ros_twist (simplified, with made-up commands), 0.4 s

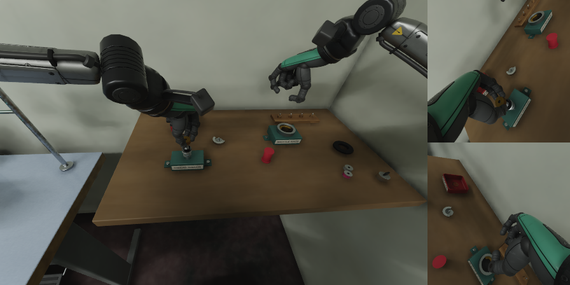R 565 -273 1016, 0 1 -100, 92 40 0, 21, tips 17 22 107, 17 72 107, 7 44 74, -10 40 66, -21 39 60. L 488 2 957, 1 2 -100, -85 52 0, 14, tips 16 -32 124, 24 -60 125, 5 -63 125, -10 -40 58, -21 -40 52. Base. Camera 178 -13 1231, 72 -13 -68, -15 -99 3

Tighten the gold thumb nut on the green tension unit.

right_twist: {linear: {x: 0.000, y: 0.000, z: 0.000}, angular: {x: 0.00, y: 0.00, z: 0.00}}
right_gripper: {position: 0.021}
right_thumb: {thumb_x: 0.000, thumb_y: 0.000, thumb_z: 0.000}
right_index: {index_x: 0.000, index_y: 0.000, index_z: 0.000}
right_middle: {middle_x: 0.000, middle_y: 0.000, middle_z: 0.000}
right_ring: {ring_x: 0.000, ring_y: 0.000, ring_z: 0.000}
right_little: {little_x: 0.000, little_y: 0.000, little_z: 0.000}
left_twist: {linear: {x: -0.003, y: 0.001, z: -0.001}, angular: {x: 0.01, y: 0.03, z: -1.72}}
left_gripper: {position: 0.000}
left_thumb: {thumb_x: 0.000, thumb_y: 0.000, thumb_z: 0.000}
left_index: {index_x: 0.000, index_y: 0.000, index_z: 0.000}
left_middle: {middle_x: 0.000, middle_y: 0.002, middle_z: -0.001}
left_ring: {ring_x: -0.001, ring_y: -0.003, ring_z: -0.003}
left_little: {little_x: -0.001, little_y: -0.002, little_z: -0.002}
cmd_vel: {linear: {x: 0.000, y: 0.000}, angular: {z: 0.000}}
